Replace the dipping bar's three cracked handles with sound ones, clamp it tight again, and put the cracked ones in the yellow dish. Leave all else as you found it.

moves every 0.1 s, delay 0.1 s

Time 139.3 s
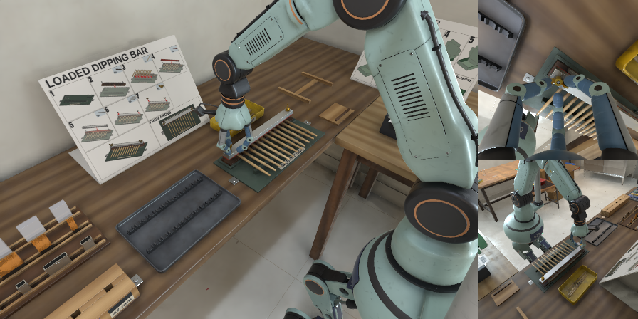C543 R499646419500600500566500575023t500481647i519508647m484510647e551530374

R499500498500528500500t500499500i492502498
R499500498500528500500
R499500498500528500500i490502497
R499500498500527500500
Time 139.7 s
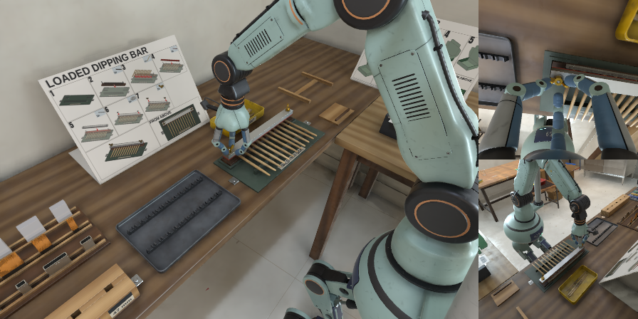C543 R499646418500600500591500541024t500481647i520508648m484510647e551530374

R499500499500521500500i489502497
R499500500500514500500i488503496
R499500500500510500500i487503496
R500500500500510500500i486503496
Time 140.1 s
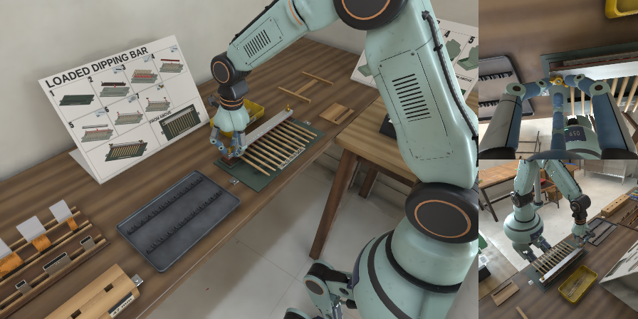C543 R498646418500600500599500514024t500481647i521508647m484510647e551530374

R500500500500498500500i485503496
Ri484503495
R501500500i485503495
hold
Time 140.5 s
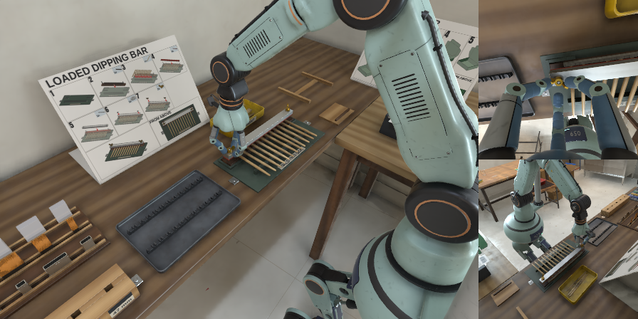C543 R498646418500600500599500515023t500481646i518510647m484510647e551530374

Ri485502495
R501500500500496500500t500494501i490504496m495502500
R502500501500478500500t500493501i491505496
R503500502500459499500t500492501i492505496m496502500
R502499502500451499500i494504496
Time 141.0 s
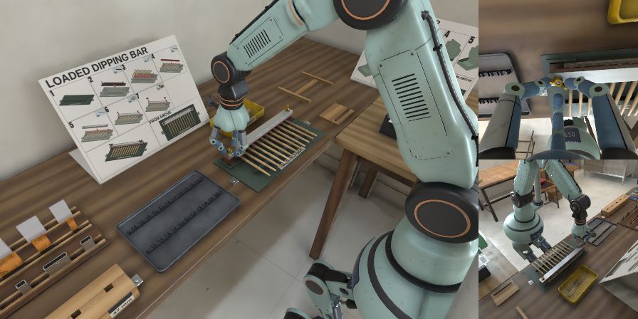C543 R498646418500600500596500529026t500478647i516511646m481511647e551530374

R502499503500455500500t500500499i497503498
R501500502500473500500t500502500i501501500
R500499501t500503500i508498503
R500492500500499500500t500502500i510496504
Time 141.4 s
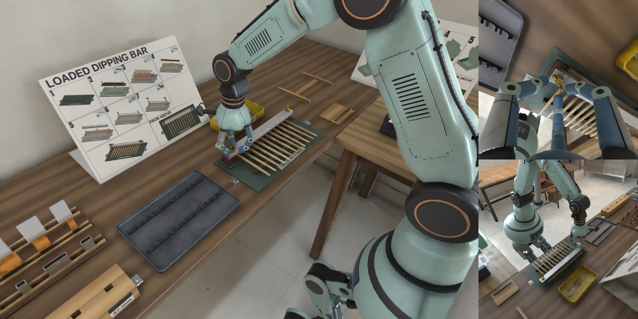C543 R499646419500600500562500579029t500474647i510516643m479512647e551530374

R501484501500499500500
R503478504500494500500
R507476509500486500500t500501500m501500500
R516484520500469500500
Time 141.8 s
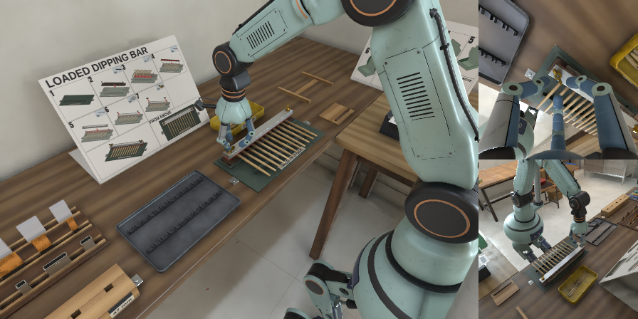C543 R500640420500600500557500582031t500476647i520512647m479512647e554528372

R524495529500454499500t500502499i498499499m502499499
R527500533500449499500t500501500i499500500m501499500
R526500533500448499500t500502499i498499499m502499499
R527500532500447500500t500501500i500499500m501500500
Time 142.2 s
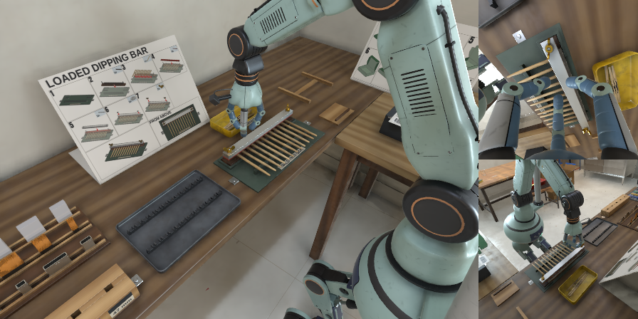C543 R509636431500600500501500600028t500478646i519511646m481511646e557527375

R527501533500446500500i499499500m501499500
R527500533501446499500t500504499i495497498m505497498
R527500533501447499500t500500501i499500500m500499500
R526500532500447499500t500505498i494497497m506496497
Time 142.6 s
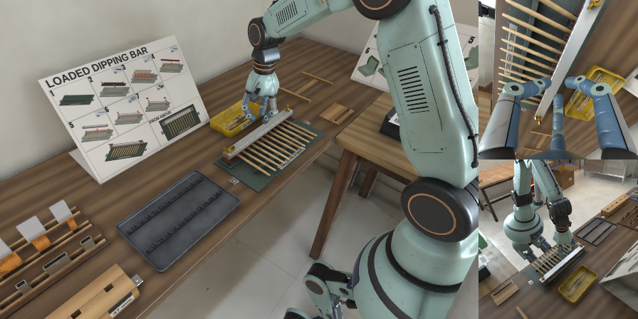C543 R521636446500600499427500569025t500479646i518510646m482510646e560529381

R527500532500447499500t500499500i502501501m499501501
R527500533501447500500t500504499i496498499m504498499
R527500533501447500500t500498501i503501502m498502502
R526500532501448499500t500504499i495497498m505497498
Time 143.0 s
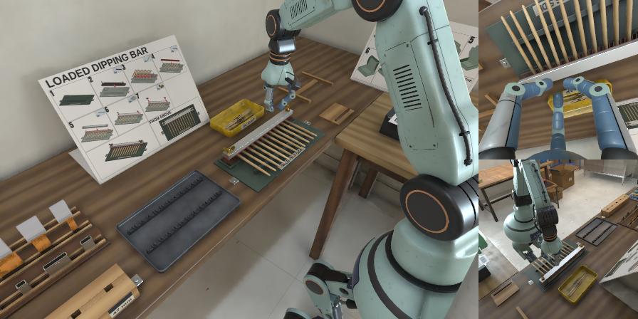C543 R533635460500600499400500495020t500481646i516509645m485509645e563532389

R524501530500451499500t500498501i502501501m498501501
R519500523500462500500t500499501
R513500514501475500500i503502502
R506500506501488499500
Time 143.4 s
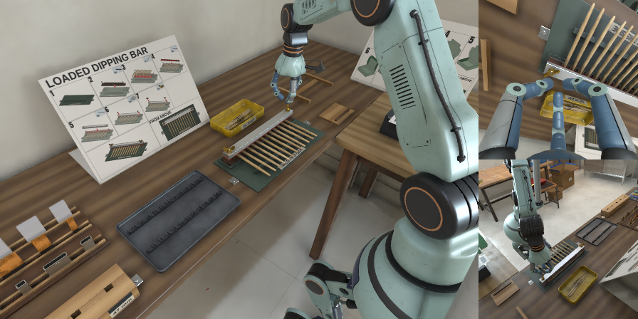C543 R544636472500600499427499432019t500482646i515509646m485508646e566537397

R501500502
hold
hold
hold
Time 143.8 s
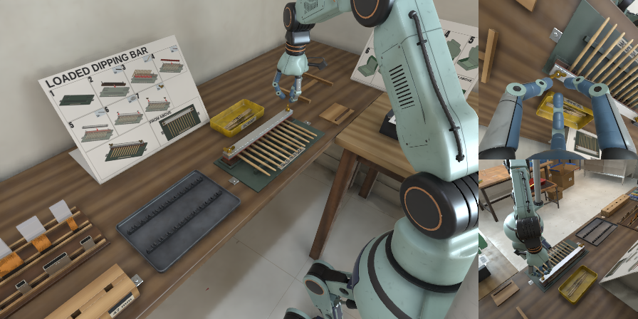C543 R545636474501600500435500424022t500481647i517510647m484509646e567537398

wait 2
R504505502
R507511504500499501500
R507516504
R505518502
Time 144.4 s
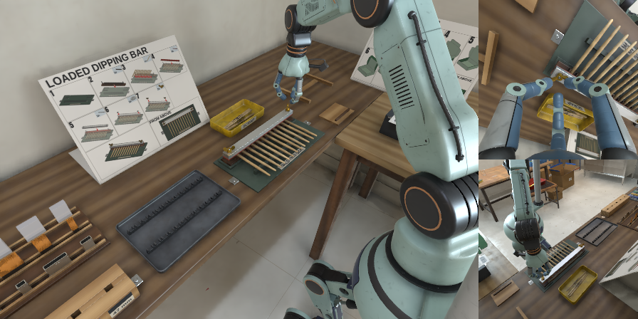C543 R547638475500600500435500424022t500481647i517510647m484509646e567538399

R503517501
R501513500
R500508500
hold
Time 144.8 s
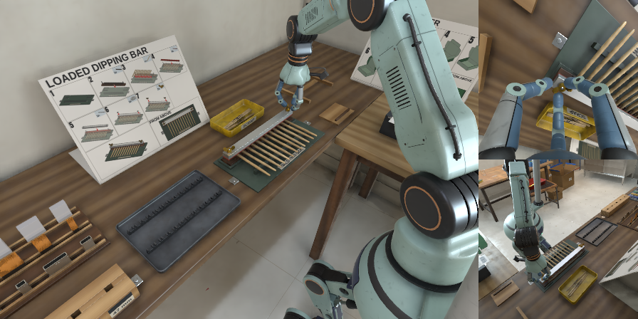C543 R548645476500600500435500424022t500481647i517510647m484509646e567541401

hold
hold
R501500499500512500500
R502500499500525500500
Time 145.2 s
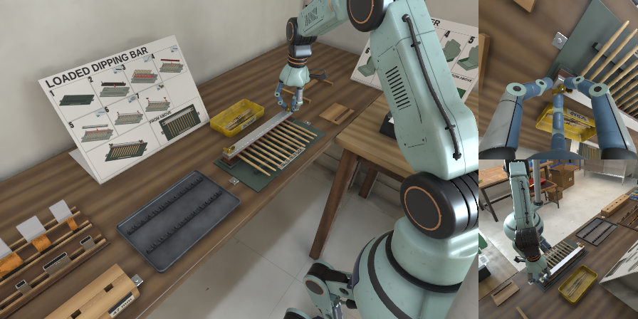C543 R548646475500600500433500425022t500481647i517510647m484509646e567541402

R502500498500533500500
R501500497500537500500
R501500497500536500500m500499500
R501500498500532500500
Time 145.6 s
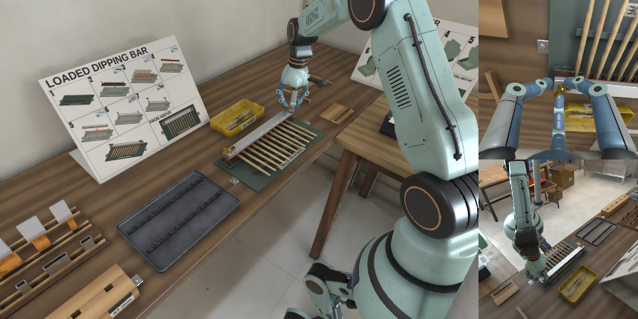C543 R549646474500600500405500468024t500481647i517509647m483512647e567540401

R501500498500531500500m501496500
R501500498500531500500m501494499
R500500498500531500500i498503500
R500500498500531500500m501492499
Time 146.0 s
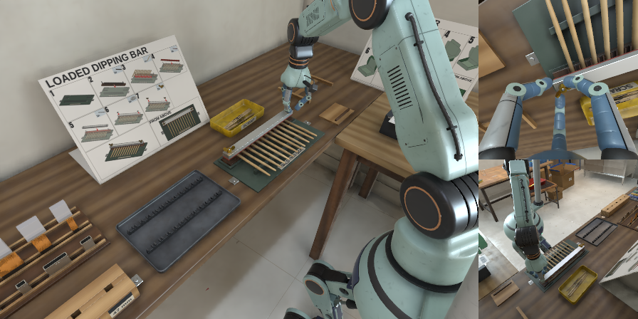C543 R549646473500600500401500515025t500481647i518508647m483514647e567539400

R500500498500532500500m501492499
R500500498500531500500i497504499m501491498
R500500498500531500500m501491498
R499500498500532500500m501490498
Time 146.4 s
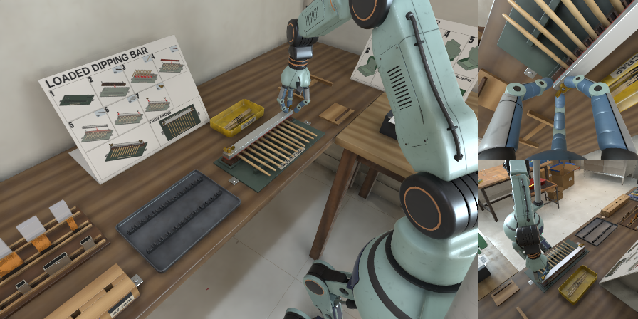C543 R548646472500600500419500559024t500481647i518509647m484513647e567539399

R499500498500532500500i496503499
R499500499500531501500m500490498
R499500499500531501500
R499500499500532500500i495503500m500490498
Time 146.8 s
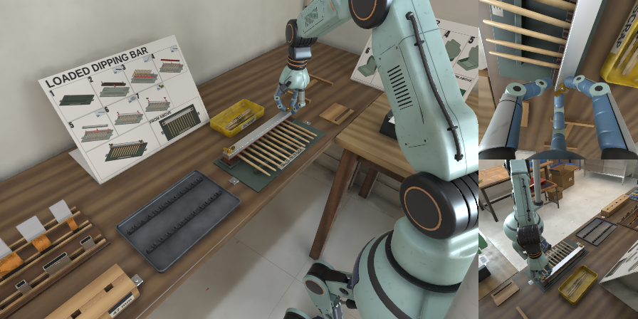C543 R547646472500600500455500589023t500481647i518509647m484511647e567539399

R499500499499531500500
R499500499499531500500i494503499m500490497
R499500499500532500500i494504499
R499500499500532500500
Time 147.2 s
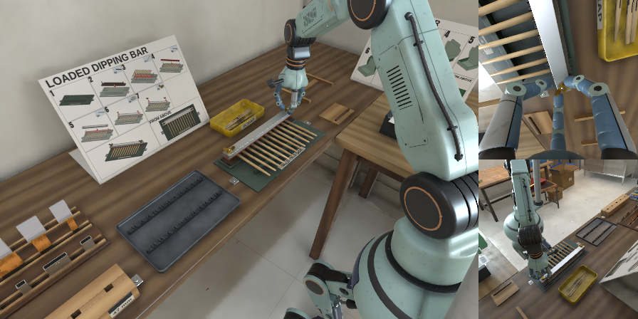C543 R546646472500600500501500600023t500481647i518509647m483510647e566539399

R499500500500532500500
R499500500500530500500i493504499
R500500500500522500500
R500500499500515500500i493506499
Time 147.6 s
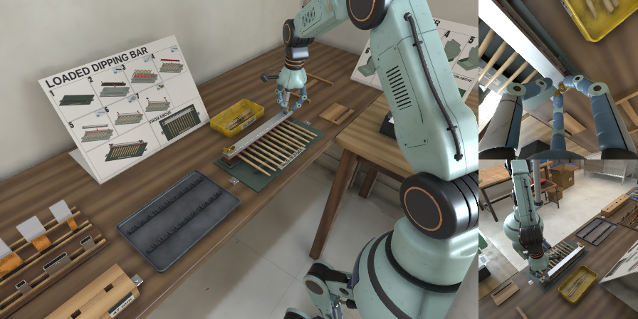C543 R545646472500600500544500590023t500481647i518507647m483510646e566539399

R500500499500512500500i493507498
R501500499500511500500i492508498
R501500499499511500500m502490498
R501500499499511500500i492510499
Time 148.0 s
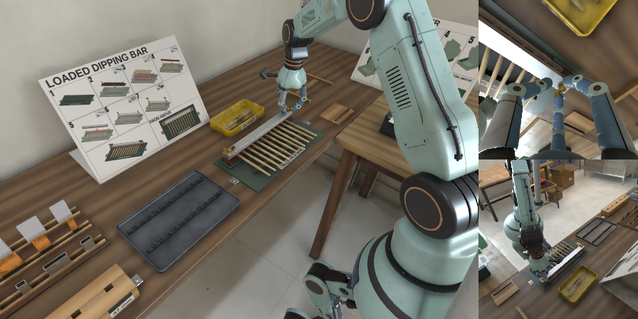C543 R545646472500600500559500581023t500481647i518506646m482511647e566539399

R501500500500498500500m502488497
hold
R501500499i492512499m503487497
Ri492512499
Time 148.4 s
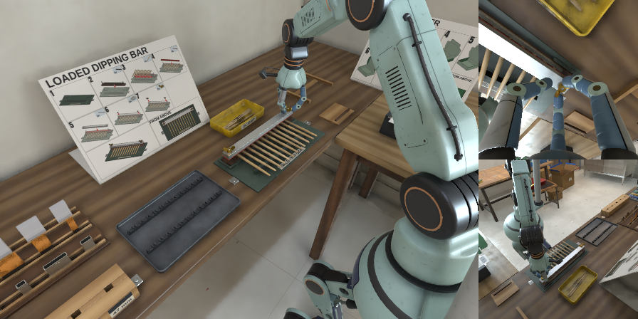C543 R545646472500600500559500581023t500481647i517506646m482511647e566540400

Ri492513499
R501500499500497500500t500495500i496516499m500489497
R502500498500479500500i497517499m499490496
R504500498500460500500i497518499
R505499499500452500500i498516499m499491497
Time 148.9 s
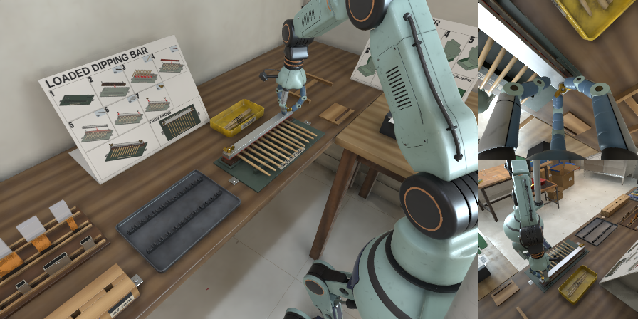C543 R545646472500600500540500592027t500477647i517511646m481509646e566539399

R505499500500454500500i500512499m499494498
R503499502501471500500i499511499m498496499
R501498502501489500500i501505500m499507502
R500493501i501502501m500510503
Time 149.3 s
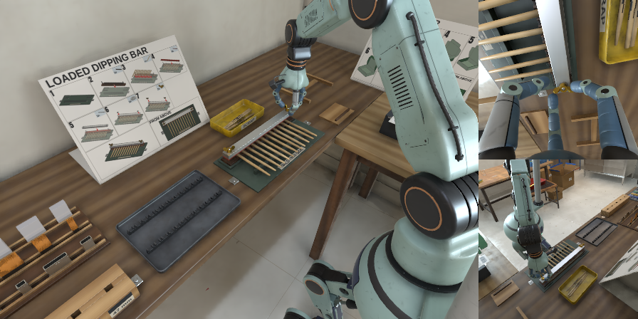C543 R547646472499600501488499599033t500476647i517523645m479501644e566539399

R501486500i501497501m500510503
R501477499i502491501m500505501
R502470497t500493500i507494501m494505501
R507467493t500489500i512497500m490507500
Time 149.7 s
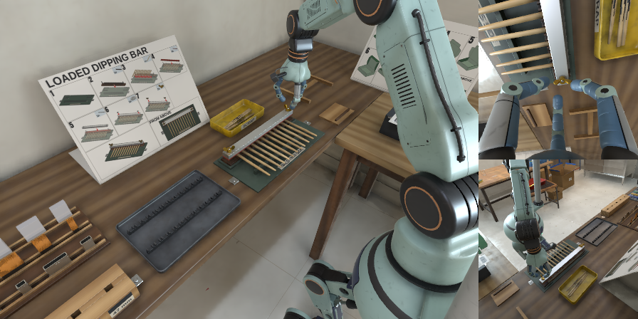C543 R547638472499600501487499599034t500476647i519519646m479511647e567536397

R513467488t500495500i506497500m495503500
R519468483t500488500i513504500m488507500
R522471480499500499500t500495500i505502500m495503500
R518478484t500484500i514508500m486508500
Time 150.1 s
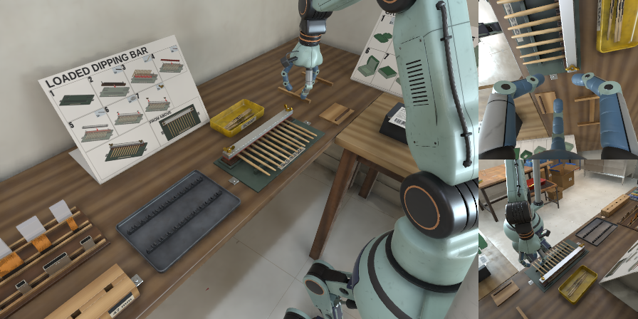C543 R553623466499600501487499599056t500464647i531518647m469518647e571528388

R511487490t500480500i518510500m482510500
R505494496
R502498499
hold
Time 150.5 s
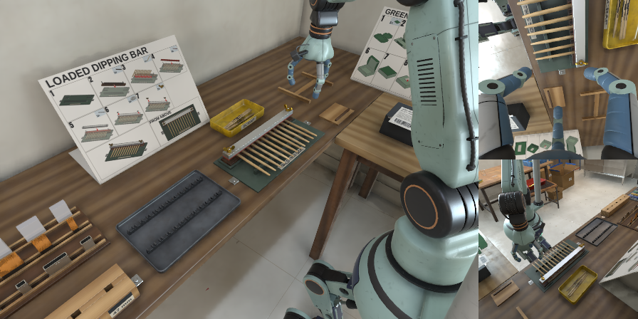C543 R558618462500600501487499599095t500444647i548528647m452527647e574524381

hold
hold
hold
hold
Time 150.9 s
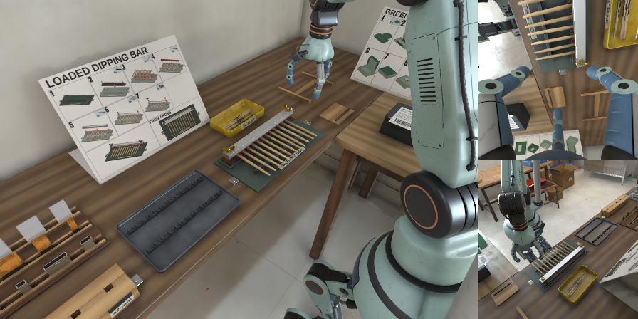C543 R558618462500600500487500599099t500442647i550529647m450529647e574524382

hold
hold
hold
hold
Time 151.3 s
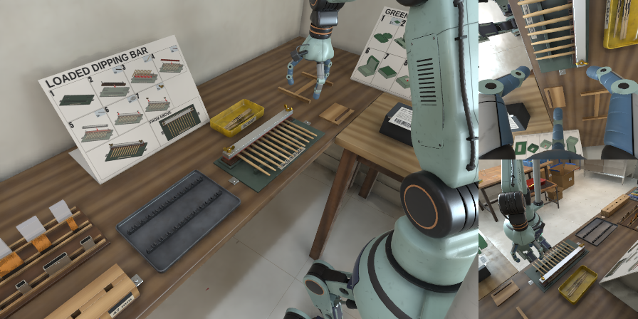C543 R558618462500600500487500599099t500442647i550529647m450529647e574524382

done
